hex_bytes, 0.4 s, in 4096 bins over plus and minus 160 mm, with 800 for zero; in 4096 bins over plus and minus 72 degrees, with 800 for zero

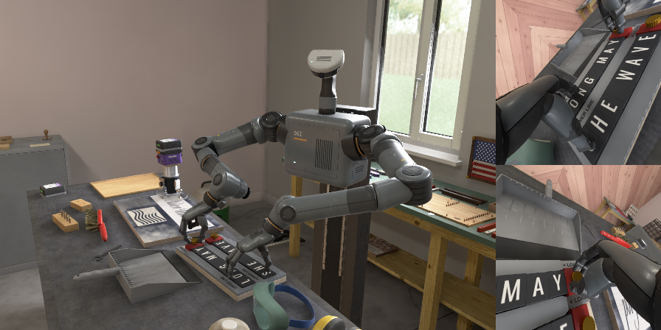R -176 620 1305, 0 100 -1, -100 0 3, 18, tips 17 29 123, 25 64 124, 6 64 125, -14 42 56. L 8 630 1125, -2 100 -1, 99 2 16, 96, tips 17 8 122, 29 -106 123, 6 -107 125, -18 -107 121. Base. Camera 674, 0 27 96, 100 -1 0

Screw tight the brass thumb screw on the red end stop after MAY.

7FF7FE8017FC7F29C4F648017DD80E8008008008008008007FF80C80180080080080080080000080F809808800800800800800800800800800800800800
